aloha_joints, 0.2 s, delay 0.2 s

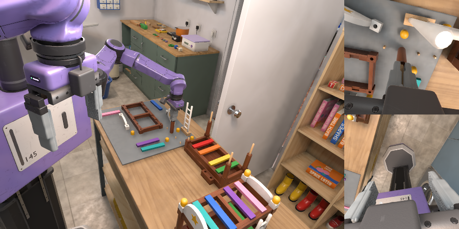R joints 153 31 75 97 98 130 -162, 348 -89 544, 0 0 -100, 0 -100 0, 94. L joints 74 119 83 103 70 81 -163, 247 635 117, 0 0 -100, 84 -55 0, 7. Torso joints 804. Base. Camera 624 -317 793, -32 78 -54, 90 43 10
[1.291, 2.078, 1.456, 1.794, 1.227, 1.410, -2.853, 0.07, 2.670, 0.544, 1.305, 1.686, 1.703, 2.276, -2.834, 1.00, 0.804, 0.000, 0.000, 0.000]

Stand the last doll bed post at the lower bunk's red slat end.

[1.259, 2.042, 1.626, 1.838, 1.186, 1.574, -2.823, 0.00, 2.667, 0.544, 1.304, 1.687, 1.703, 2.272, -2.832, 1.00, 0.805, 0.000, 0.000, 0.000]
